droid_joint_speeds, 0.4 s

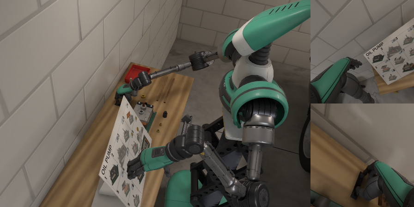R joints 37 32 -51 85 16 -65 55, 562 -182 20, 1 -1 -100, 98 -18 1, 16, tips 15 25 124, 16 69 125, 6 43 72, -10 40 64, -21 39 58. L joints 2 57 41 118 66 -101 4, 373 465 342, 0 0 -100, -100 0 0, 96, tips 15 12 123, 21 -106 124, 4 -106 125, -13 -107 122, -28 -104 102. Torso joints 370. Base. Camera 390 1023 1132, 0 -74 -67, -99 -9 11

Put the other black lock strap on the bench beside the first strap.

[0.03, 0.04, 0.04, 0.12, 0.05, -0.11, -0.02, 0.83, 0.000, 0.000, 0.000, -0.002, 0.001, 0.000, 0.001, 0.002, 0.003, 0.000, -0.001, 0.002, -0.001, 0.000, 0.003, 0.00, 0.00, 0.00, 0.00, 0.00, 0.00, 0.00, 0.00, 0.000, 0.000, 0.000, 0.000, 0.000, 0.000, 0.000, 0.000, 0.000, 0.000, 0.000, 0.000, 0.000, 0.000, 0.000, 0.000, 0.000, 0.000, 0.000]
